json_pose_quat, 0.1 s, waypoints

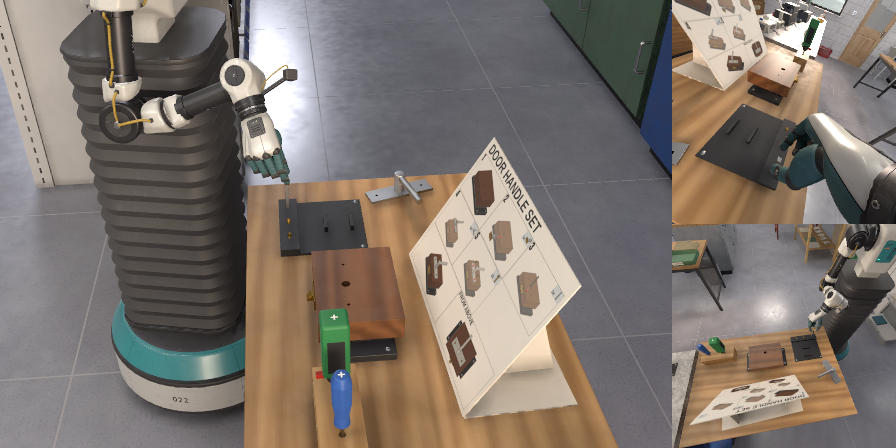R 370 -359 102, 34 7 -94, 21 -98 0, 13, tips 15 27 125, 15 66 125, 6 43 75, -10 40 67, -21 39 60. Base. Camera 671 -1725 1010, -11 79 -60, 99 13 -1
{"arm": {"position": [0.370, -0.359, 0.102], "rotation": [0.017, -0.979, -0.103, -0.173], "gripper": 0.013, "thumb": [0.015, 0.027, 0.125], "index": [0.015, 0.066, 0.125], "middle": [0.006, 0.043, 0.075], "ring": [-0.010, 0.040, 0.067], "little": [-0.021, 0.039, 0.060]}, "base": [0.000, 0.000, 0.000]}

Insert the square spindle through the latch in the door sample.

{"arm": {"position": [0.369, -0.359, 0.090], "rotation": [0.016, -0.979, -0.099, -0.176], "gripper": 0.012, "thumb": [0.015, 0.028, 0.124], "middle": [0.006, 0.044, 0.074]}}
